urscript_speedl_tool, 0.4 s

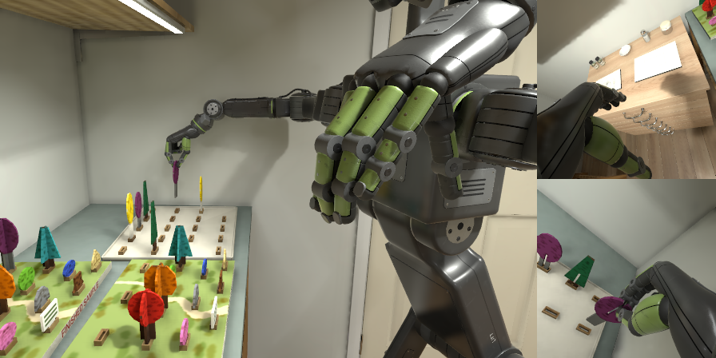R -303 267 1272, -14 99 -1, -99 -14 -6, 0, tips 16 39 123, 22 52 124, 6 50 125, -10 40 63, -21 39 57. L 97 77 285, 0 100 0, 93 0 37, 96, tips 15 12 123, 21 -106 124, 4 -106 125, -13 -107 122, -28 -104 102. Base. Camera 1282, 1 24 97, 100 -2 0

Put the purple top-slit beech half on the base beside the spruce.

speedl(in_tool([0.118, 0.026, -0.195, 0.00, 0.00, 0.00]), a=5) # right
rq_move(253) # right
set_thumb([0.000, 0.002, -0.001]) # right
set_index([-0.001, -0.002, 0.000]) # right
set_middle([0.000, 0.000, 0.000]) # right
set_ring([0.000, 0.000, -0.006]) # right
set_little([-0.001, 0.001, -0.006]) # right
speedl(in_tool([-0.001, 0.000, 0.000, 0.00, 0.00, 0.00]), a=5) # left
rq_move(0) # left
set_thumb([0.000, 0.000, 0.000]) # left
set_index([0.000, 0.000, 0.000]) # left
set_middle([0.000, 0.000, 0.000]) # left
set_ring([0.000, 0.000, 0.000]) # left
set_little([0.000, 0.000, 0.000]) # left
set_base([0.000, 0.000, 0.000])
